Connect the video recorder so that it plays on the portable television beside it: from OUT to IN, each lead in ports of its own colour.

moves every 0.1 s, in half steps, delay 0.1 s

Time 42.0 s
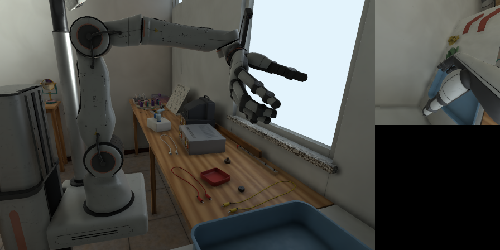C517 R558514382575534443434534433136t521485675i530648677m506649678r482650673l460647646e432486416

hold
Ri499500500m500497500
Ri497500500m500473498r500485502l500497502
Ri494500500m501438479r501441491l502469509
Ri493500499m502425446r502417458l509424494
Rm503447440r503432425l510415454
Rm502479459r502471436l506448436
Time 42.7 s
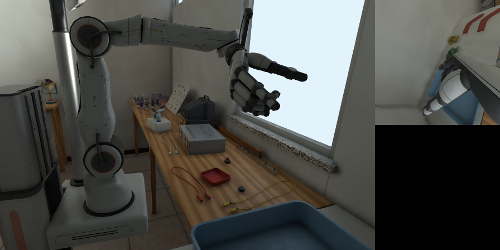C517 R558514382575534443434534433100t521484675i522644678m508567627r484561628l468567636e432486416

Rr501495468l501487452
Rm500499491l500502483
Rr501500497l501500495
Rl501500497 B499504500
Rl501500497 B498514500
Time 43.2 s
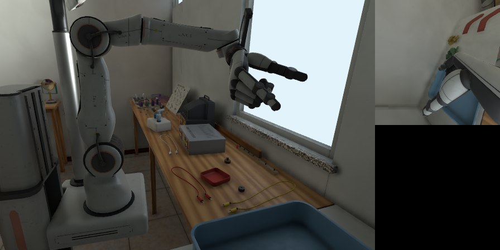C517 R558514382575534444434534433097t521484675i522643678m509562606r486557594l470554588e432486417

R498498502m500500499 B496529500
Rl500501498 B495542500
B493552500
B492558500
B492560500
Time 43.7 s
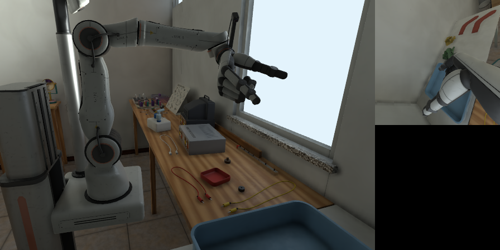C517 R550514404575534444434534432097t521484675i522643678m509562605r486557594l470555585e424486438

B493558500
B493552500
B494545499
B496533499
B498519500
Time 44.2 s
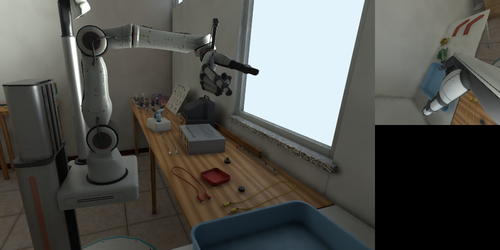C517 R540514429575533443434534433097t521484675i522643678m509562605r486557594l470555585e414486463

hold
hold
hold
hold
hold
